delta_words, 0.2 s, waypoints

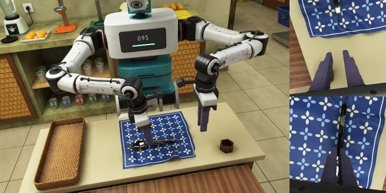R -32 664 675, 16 99 3, 14 0 -99, 6. L 172 606 683, 0 100 0, -8 0 100, 24. Base. Camera 694, -4 55 83, 100 8 0

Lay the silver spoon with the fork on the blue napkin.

R down 5 tipaway 0 open 11 L right 0 B500500500
